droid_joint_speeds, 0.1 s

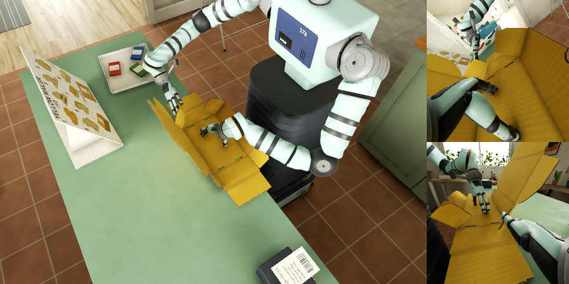R joints 32 46 -30 78 130 -90 -2, 424 -210 848, -54 35 -77, 59 81 -4, 23, tips 47 87 62, 21 119 83, 3 126 89. L joints 36 29 -49 104 67 -72 14, 406 9 833, 1 -2 -100, -39 92 -2, 81, tips 13 7 103, 18 -89 104, 3 -90 105. Torso joints 285. Base. Camera 746 567 1775, -29 -48 -83, -85 52 -1

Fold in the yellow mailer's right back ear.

[0.04, -0.01, -0.11, 0.48, -0.40, 0.09, 0.04, 0.72, 0.000, 0.000, 0.000, 0.000, 0.000, 0.000, 0.000, 0.000, 0.000, 0.00, 0.00, 0.00, -0.01, 0.01, 0.00, -0.01, 0.01, 0.000, 0.000, 0.000, 0.000, 0.000, 0.000, 0.000, 0.000, 0.000, 0.000, 0.000, 0.000, 0.00]
